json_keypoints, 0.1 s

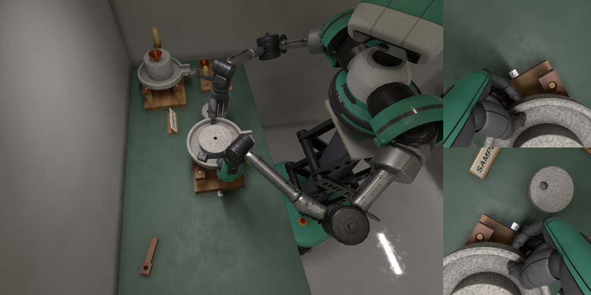R 541 -89 183, 17 67 -72, 1 -73 -68, 14, tips 16 39 122, 22 68 125, 5 67 125, -12 66 122, -27 64 110. L 541 93 173, 17 -75 -64, -1 -65 76, 14, tips 15 -41 123, 20 -70 125, 4 -69 125, -13 -68 121, -27 -65 109. Base. Camera 595 563 976, -8 -55 -83, -99 14 0
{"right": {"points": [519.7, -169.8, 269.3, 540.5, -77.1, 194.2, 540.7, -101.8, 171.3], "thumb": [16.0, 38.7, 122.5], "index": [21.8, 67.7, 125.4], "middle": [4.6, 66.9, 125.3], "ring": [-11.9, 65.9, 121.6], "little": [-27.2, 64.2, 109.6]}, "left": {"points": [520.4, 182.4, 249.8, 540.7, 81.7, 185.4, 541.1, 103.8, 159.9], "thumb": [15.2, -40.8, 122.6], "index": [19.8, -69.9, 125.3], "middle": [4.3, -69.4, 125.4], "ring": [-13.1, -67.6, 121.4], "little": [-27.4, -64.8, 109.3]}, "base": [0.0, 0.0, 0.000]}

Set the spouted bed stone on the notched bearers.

{"right": {"points": [515.1, -167.8, 268.9, 537.1, -81.6, 187.8, 537.2, -96.5, 174.4], "thumb": [19.0, 69.8, 106.4], "index": [20.1, 41.8, 115.4], "middle": [4.9, 50.9, 117.4], "ring": [-11.6, 57.6, 118.8], "little": [-27.3, 64.1, 109.6]}, "left": {"points": [517.7, 186.0, 242.8, 538.5, 88.6, 175.1, 538.8, 101.4, 159.7], "thumb": [17.2, -70.8, 106.6], "index": [19.8, -44.0, 116.4], "middle": [5.1, -53.4, 119.3], "ring": [-12.2, -59.0, 118.7], "little": [-27.5, -65.7, 109.3]}}
